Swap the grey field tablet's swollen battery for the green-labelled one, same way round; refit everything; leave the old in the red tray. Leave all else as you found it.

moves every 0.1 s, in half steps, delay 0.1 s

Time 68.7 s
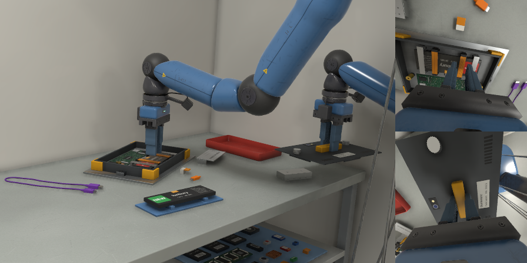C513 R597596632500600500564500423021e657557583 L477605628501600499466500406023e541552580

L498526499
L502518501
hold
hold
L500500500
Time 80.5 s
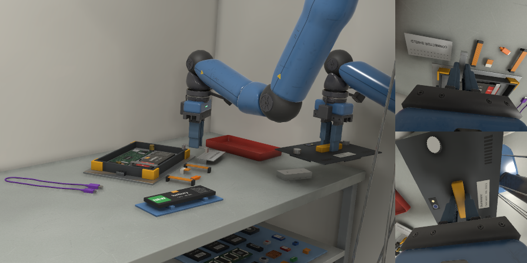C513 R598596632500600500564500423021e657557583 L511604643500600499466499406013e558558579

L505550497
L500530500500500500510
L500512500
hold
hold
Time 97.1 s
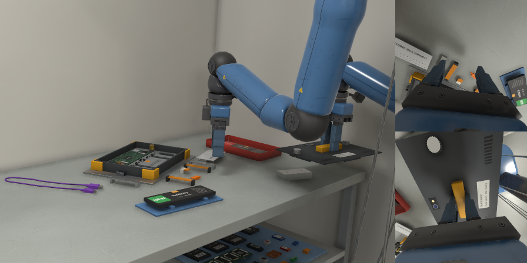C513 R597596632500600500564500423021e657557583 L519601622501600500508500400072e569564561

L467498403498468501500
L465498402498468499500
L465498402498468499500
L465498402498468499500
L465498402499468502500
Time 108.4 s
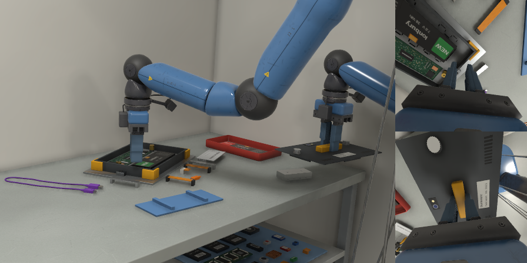C513 R597596632500600500564500423021e657557583 L468604607501600500512500401023e539554571

L489500464499536502500
L488500466499536502500
L488500466500536500500
L488498466500534500500
L490502468500532500500
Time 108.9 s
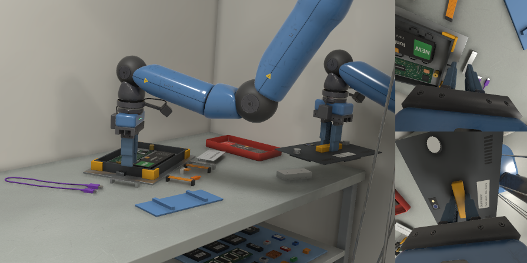C513 R597596632500600500564500423021e657557583 L465604597500600500478500402023e538554568

L492506473498526499500
L496512484498516499500
L500516494
L501512498500502500500
hold
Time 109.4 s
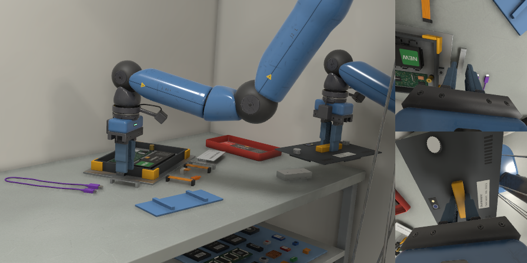C513 R597596632500600500564500423021e657557583 L463607593500600499465500406023e538554566

hold
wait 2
L500504500
L500512500
L502520499
L502524499
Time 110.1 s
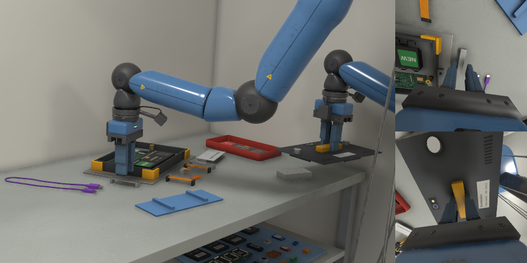C513 R597596632500600500564500423021e657557583 L463609593500600499465500406023e538555566

L500520500
L500512500
hold
hold
L500500500500500500477
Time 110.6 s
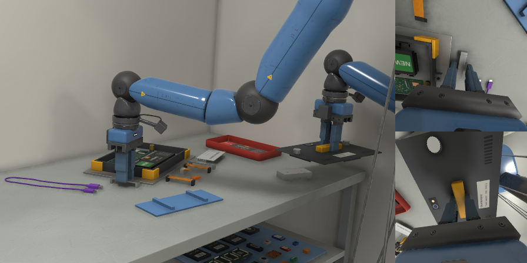C513 R597596632500600500564500423021e657557583 L464613593500600499465500406023e539555566

hold
hold
hold
hold
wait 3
L501488498
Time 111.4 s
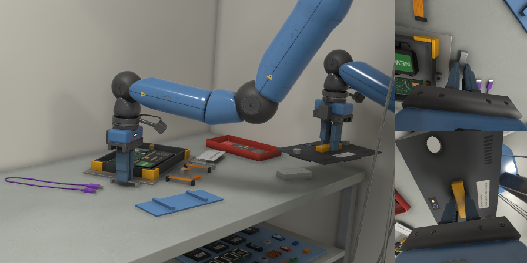C513 R597596632500600500564500423021e657557583 L464613593500600499465500406013e538555566

L500472500
L504452509
L509440523
L517456552
L526482581500500500500
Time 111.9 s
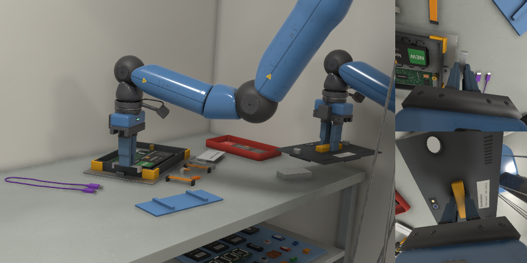C513 R597596632500600500564500423021e657557583 L465602599500600499465500406013e538554569

L531496595
L532502593
L525514572
L517528546
L507532520
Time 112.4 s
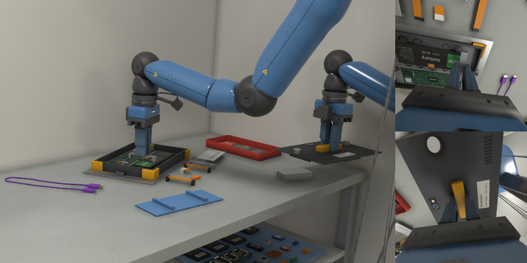C513 R597596632500600500564500423021e657557583 L472604619500600499465499406013e539553576

L501528504
L500520500
L501514498
hold
L501506498
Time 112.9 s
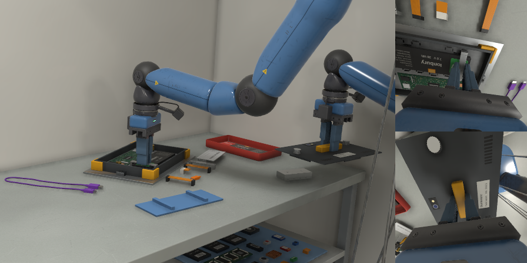C513 R598596632500600500564500423021e657557583 L473610621500600500466500406013e539552577

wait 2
L500512500
L500520500
hold
L501520498
hold
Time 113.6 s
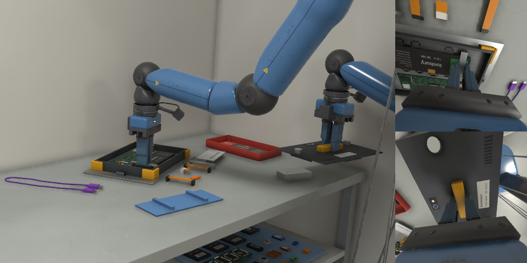C513 R598596632500600500564500423021e657557583 L473610621500600500466500406013e539552577

hold
L500514500
L500508500
L500504500
L500502500500500500510
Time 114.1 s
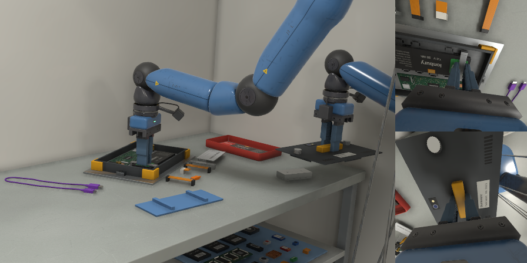C513 R598596632500600500564500423021e657557583 L473610621500600500466500406013e539552577

L500500500
hold
hold
hold
hold
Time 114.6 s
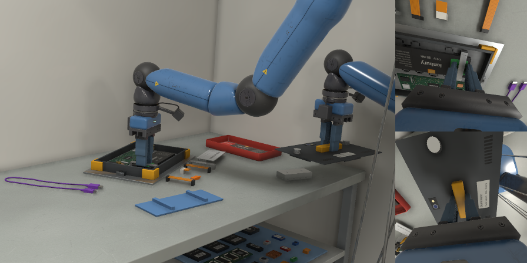C513 R597596632500600500564500423021e657557583 L473610621500600500466500406023e540553577

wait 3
L501488498
L504478501
L522472512
L543474524
L565484535
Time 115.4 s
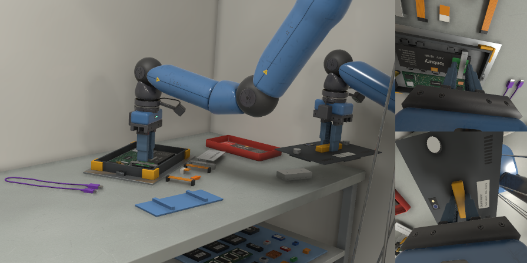C513 R597596632500600500564500423021e657557583 L476605623500600500465500406023e542554577

L580494543
L585498547
L583500546
L583500546
L581500546
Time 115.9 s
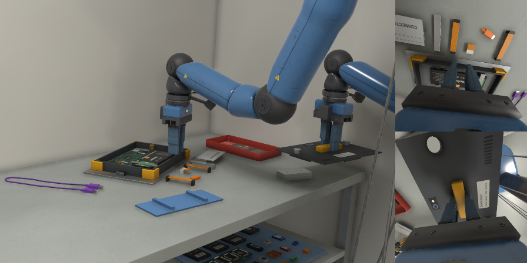C513 R597596632500600500564500423021e657557583 L498604635499600499466499406023e554558578

L570504541
L556510531
L533512517
L511514505
L502510501
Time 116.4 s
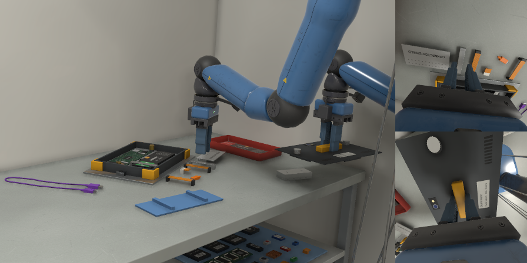C513 R598596632500600500564500423021e657557583 L512606643500600499466499406023e558559579

hold
hold
hold
L500506500
L500512500
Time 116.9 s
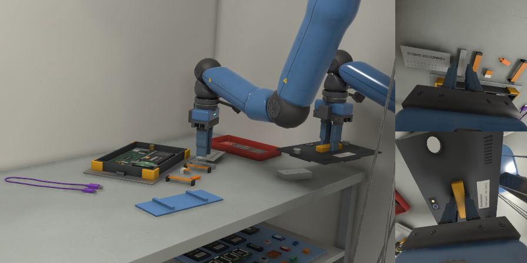C513 R597596632500600500564500423021e657557583 L512608643500600500466500406023e559559579

L500520500
L498524499
L501520498
L501512498
L500506500
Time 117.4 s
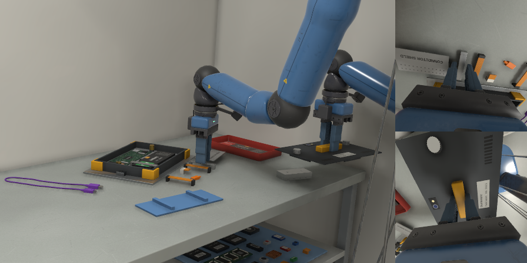C513 R597596632500600500564500423021e657557583 L512613643500600500466500406023e559559578

hold
hold
L501498498500500500477
hold
L500500500
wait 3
